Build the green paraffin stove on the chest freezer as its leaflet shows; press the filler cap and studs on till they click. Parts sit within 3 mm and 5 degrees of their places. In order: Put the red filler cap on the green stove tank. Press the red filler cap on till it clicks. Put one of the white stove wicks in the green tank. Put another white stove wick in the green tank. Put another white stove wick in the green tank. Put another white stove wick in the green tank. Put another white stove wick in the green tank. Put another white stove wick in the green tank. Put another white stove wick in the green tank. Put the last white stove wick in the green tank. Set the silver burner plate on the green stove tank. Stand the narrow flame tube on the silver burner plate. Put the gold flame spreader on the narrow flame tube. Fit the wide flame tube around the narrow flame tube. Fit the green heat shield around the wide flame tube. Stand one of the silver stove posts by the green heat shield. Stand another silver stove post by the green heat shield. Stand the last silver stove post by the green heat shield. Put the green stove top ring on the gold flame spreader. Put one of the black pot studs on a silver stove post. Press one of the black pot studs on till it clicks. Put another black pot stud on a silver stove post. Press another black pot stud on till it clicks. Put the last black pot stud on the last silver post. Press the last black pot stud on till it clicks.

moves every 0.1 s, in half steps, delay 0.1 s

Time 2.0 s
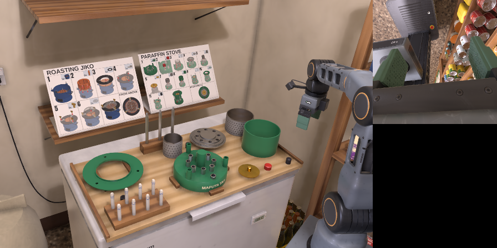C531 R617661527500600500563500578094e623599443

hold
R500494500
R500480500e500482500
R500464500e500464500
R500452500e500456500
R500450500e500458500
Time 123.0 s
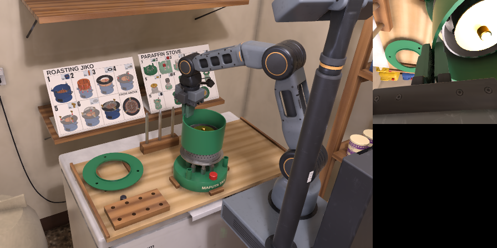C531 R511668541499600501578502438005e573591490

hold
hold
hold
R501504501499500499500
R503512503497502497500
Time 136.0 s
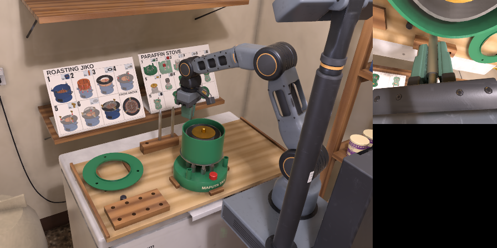C531 R511673551498600500448499414012e570594497

hold
hold
R500496500
R501488499
R500486500
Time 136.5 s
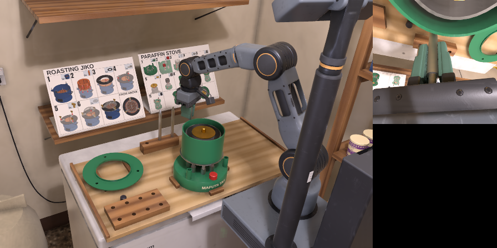C531 R511673551498600500448499415012e570594497

R500494500
hold
hold
R503506497
R506514497
R504520498
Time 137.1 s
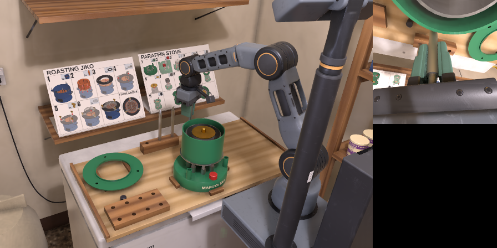C531 R511673551498600500448499415012e570594497

R500524500
R500538500
R500554500
R500568500
R500580500499500499500
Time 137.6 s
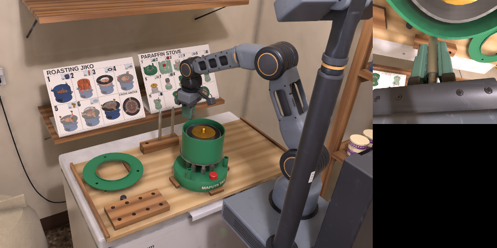C531 R511674551497600501448499415012e569594497

R495504506500500500500
hold
hold
hold
hold
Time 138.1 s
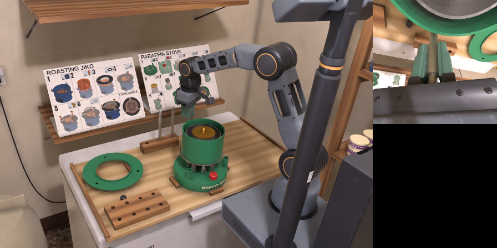C531 R511674551497600501448499415012e570594497

hold
R500500500
hold
R500494500
R501490499
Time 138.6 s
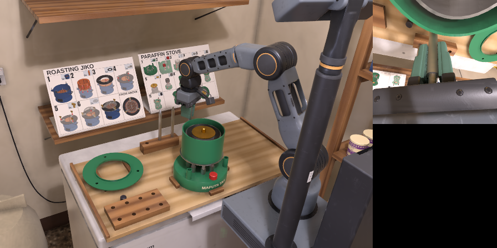C531 R511673551498600501448499415012e570594497

R504490498500496497500
R506496497500496494500
hold
hold
R500506500500498500500
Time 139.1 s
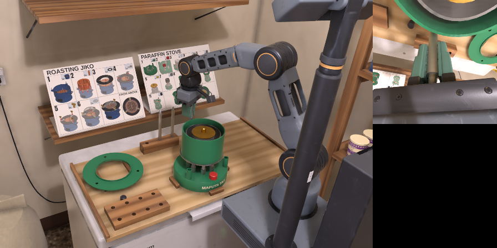C531 R512672551500600501450500414012e570594497

R500514500503498500500
R500522500
R501526499500500500500
R501532501
R501534501
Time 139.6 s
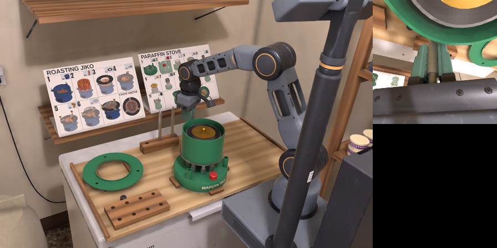C531 R511677551500600502450501413012e569594497

R501532499
R501528499
R501516499
hold
hold
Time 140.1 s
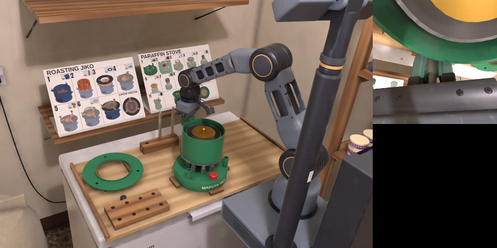C531 R511684551500600502450501413012e567596499

R500500500
R500500500500500500510
R500500500500500500508
hold
hold
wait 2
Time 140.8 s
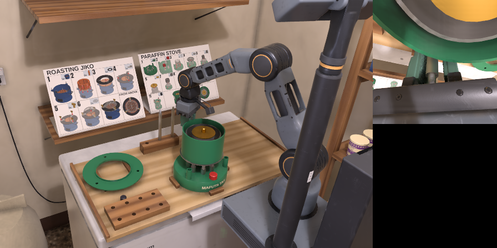C531 R511684551500600502450501413020e567596499

R500498500
R500484500
R500466500
R500446500
R499434501500498500500
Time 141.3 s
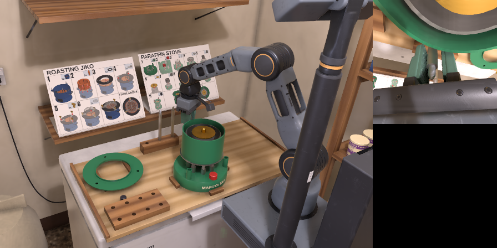C531 R511679551500600502450501413020e568595498

R499430501
R494434503500494500510
R485462510500482500500
R474492519500472500500
R470508521500468500500
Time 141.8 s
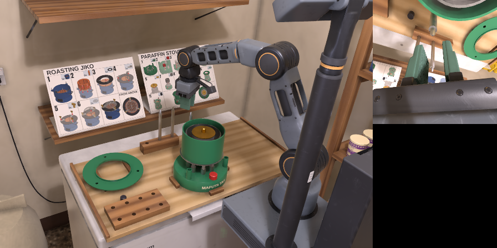C531 R508664553499600502462501408030e569594497

R472512518500470500500
R478512515500472500500
R479512516500474500500
R478510515500476500500
R478510515500476500500
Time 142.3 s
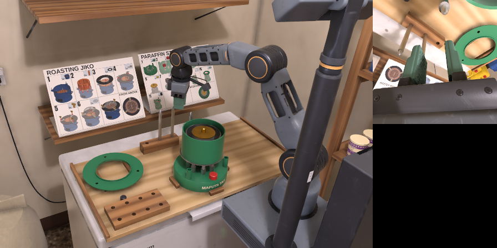C531 R502667558499600501487501401030e563599502

R478510515500474500500
R479510516500474500500
R478510515500476500500
R478510515500474500500
R474512519500470500500
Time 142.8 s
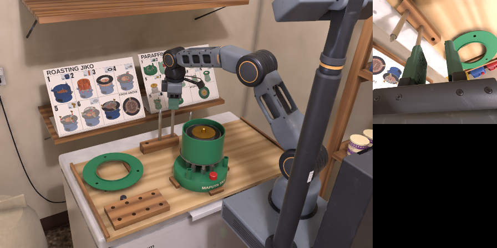C531 R496670562499600501512501401030e558605506

R471514522500466500500
R470516521500464500500
R470516521500464500500
R468514522500464500500
R468514522500464500500
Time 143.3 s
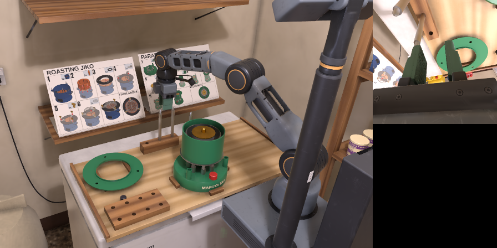C531 R487674568500600500544501410030e551615512

R470514521500466500500
R472514518500470500500
R478510515500476500500
R486506509500484500500
R495504506500492500500
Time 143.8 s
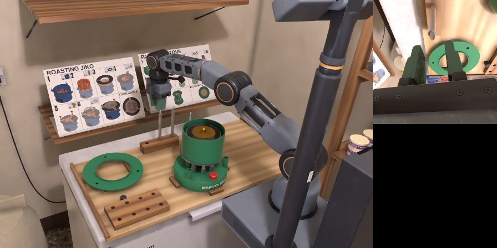C531 R481677572500600500565500424030e545628517

R499502501
hold
hold
R501510499
R503522497
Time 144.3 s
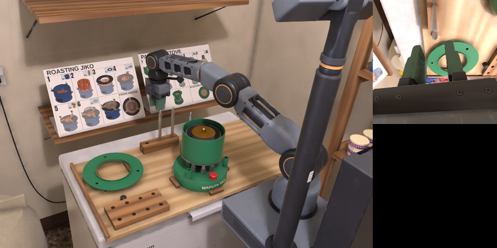C531 R481678572500600500566500425030e545628517

R503536497
R501546499
R500552500
R500550500
R500538500
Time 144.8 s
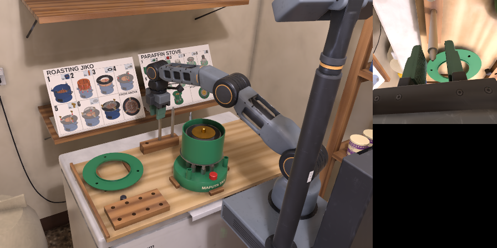C531 R481690572500600500566500425030e544629517

R501528499
R500516500
hold
hold
R501498499500502500470
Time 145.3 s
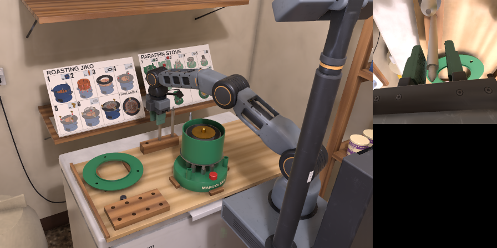C531 R481694572500600500566500425030e544630517

hold
hold
hold
hold
hold
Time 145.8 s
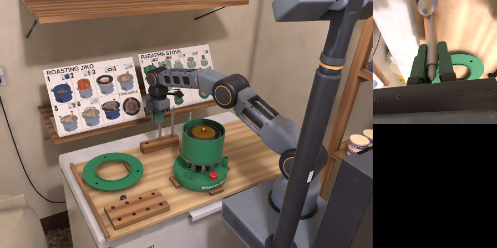C531 R481694572500600500565500424013e544630517

R500496500
R500482500
R500462500
R500442500
R501428499500498500500
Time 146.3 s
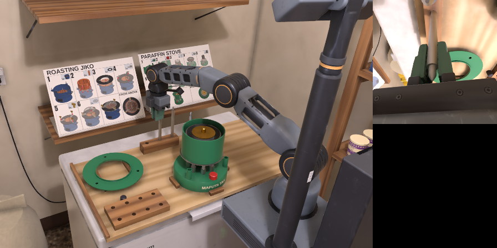C531 R481686572500600500565500424012e545628517

R511418480500494500500
R521416457500492500500
R530416438500490500500
R534420431500486500500
R534422428499486499500
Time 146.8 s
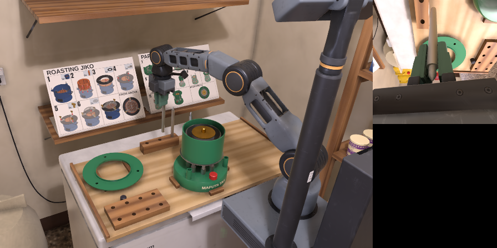C531 R486666562499600500570501429012e550614510

R535422426499486499500
R535422426500486500500
R537422425500486500500
R537424425499486499500
R538428424499486499500
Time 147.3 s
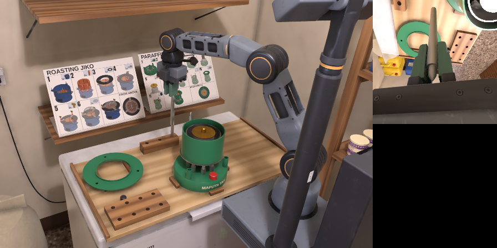C531 R497643539499600500580501440012e567594492

R542450414499484499500
R546472403499480499500
R549484401500480500500
R547492402500482500500
R541516418499484499500
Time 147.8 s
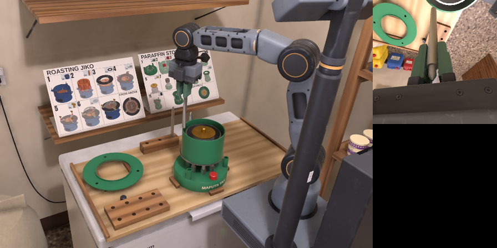C531 R509635514499600501589501454012e585585477

R529548439499488499500
R513582468
R504602490
R501608499
R501600501
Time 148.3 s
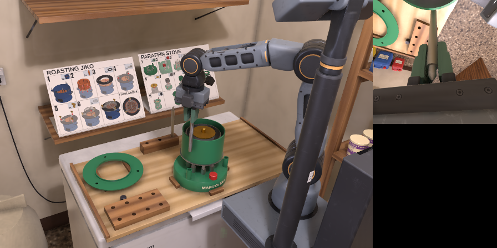C531 R513657506500600500591500459012e588585475

R501576501
R500550500
R500526500
hold
hold
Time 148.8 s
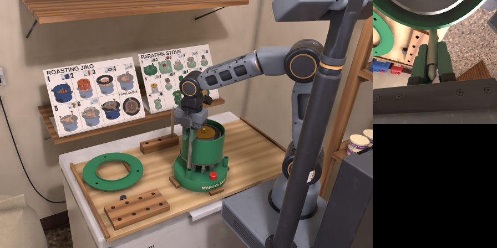C531 R513670506500600500591500459012e584585476

hold
R504500501
R507500504
R507500507501498499500
R505500507
hold
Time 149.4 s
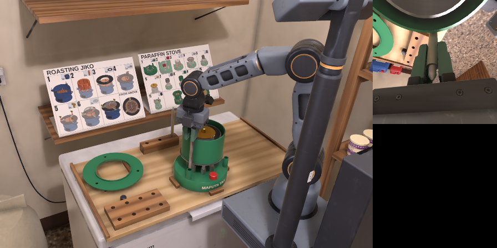C531 R514670507500600500591500460012e585585476

R502500504
R502500504
hold
hold
hold
R498502496
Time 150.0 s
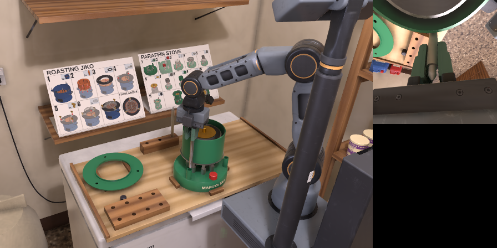C531 R514670508500600500591500460012e584585477

R495504490
R497508492
R500514497
R500522500
R500528500
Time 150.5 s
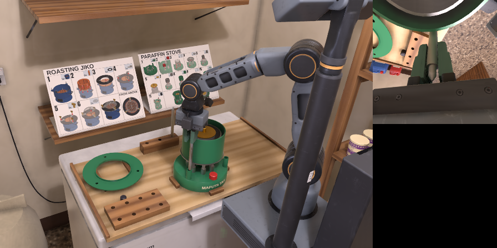C531 R513671506500600501591500459012e583585477

R500544500
R500554500497500500500
R500556500
R503560500
R494502503500500500500
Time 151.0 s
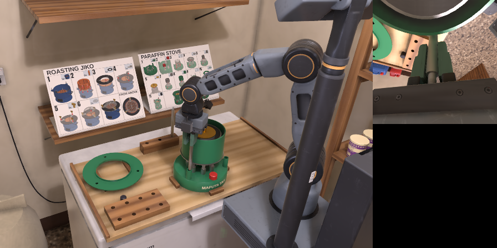C531 R513674506501600502591500459012e581586477

hold
R497504503
hold
hold
hold
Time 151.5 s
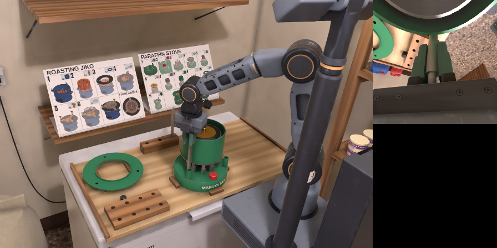C531 R512674507500600502591501459012e582586477

R500500500
hold
R500496500
R501490499
R503488500497500500500
R507492498
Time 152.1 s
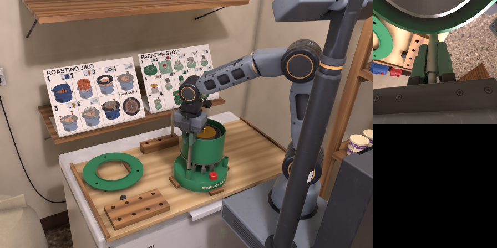C531 R513673506501600502591500459012e583586477

R504496498497500500500
hold
R500500500
hold
hold
R500506500501502501500
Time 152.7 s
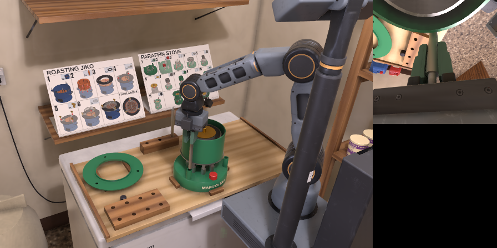C531 R513672506501600500591499459012e583586477

R501512501
R501518501500500503500
R501524501
R500536500
R499552501500500500500
